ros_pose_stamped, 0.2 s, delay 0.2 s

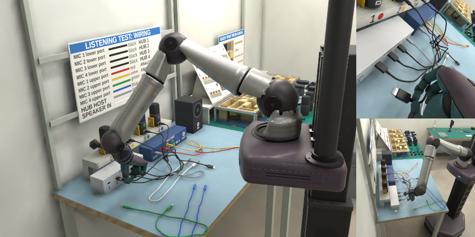R 551 -26 65, 4 2 -100, -18 -98 -2, 0, tips 17 38 107, 20 52 109, 7 45 62, -10 43 55, -22 42 50. Base. Camera 62 1009 729, 26 -90 -35, -96 -27 -4
pose: {position: {x: 0.5508, y: -0.0265, z: 0.0653}, orientation: {x: -0.996, y: 0.092, z: -0.018, w: 0.009}}
gripper: {position: 0.0000}
thumb: {thumb_x: 0.0173, thumb_y: 0.0382, thumb_z: 0.1066}
index: {index_x: 0.0200, index_y: 0.0519, index_z: 0.1090}
middle: {middle_x: 0.0070, middle_y: 0.0449, middle_z: 0.0622}
ring: {ring_x: -0.0104, ring_y: 0.0434, ring_z: 0.0552}
little: {little_x: -0.0224, little_y: 0.0416, little_z: 0.0503}
base: {forward: 0.0000, left: 0.0000, turn_left: 0.000}

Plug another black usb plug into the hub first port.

pose: {position: {x: 0.5930, y: -0.0278, z: 0.0342}, orientation: {x: -0.978, y: 0.206, z: 0.002, w: 0.017}}
thumb: {thumb_x: 0.0197, thumb_y: 0.0543, thumb_z: 0.0966}
index: {index_x: 0.0230, index_y: 0.0360, index_z: 0.0971}
middle: {middle_x: 0.0069, middle_y: 0.0450, middle_z: 0.0621}
ring: {ring_x: -0.0108, ring_y: 0.0428, ring_z: 0.0556}
little: {little_x: -0.0221, little_y: 0.0416, little_z: 0.0503}
